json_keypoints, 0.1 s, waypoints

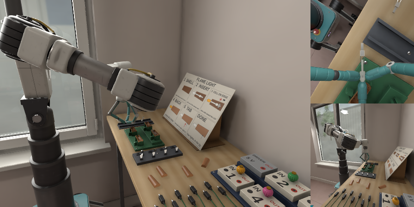R 374 26 34, 1 2 -100, 100 5 1, 10, tips 0 -11 167, 10 6 167, -10 6 167. Base. Camera 169 -924 492, 34 88 -33, 93 -36 0
{"arm": {"points": [372.7, 23.8, 154.1, 359.0, 25.0, 34.0, 388.8, 26.5, 34.3], "thumb": [0.0, -10.7, 167.2], "index": [10.4, 6.1, 167.4], "middle": [-9.5, 5.7, 167.1]}, "base": [0.0, 0.0, 0.000]}

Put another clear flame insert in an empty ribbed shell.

{"arm": {"points": [382.0, 22.9, 154.1, 372.7, 13.9, 34.0, 391.4, 35.6, 34.3], "thumb": [0.0, -10.0, 166.7], "index": [10.2, 5.4, 167.3], "middle": [-9.8, 4.9, 167.3]}, "base": [0.0, 0.3, 0.000]}
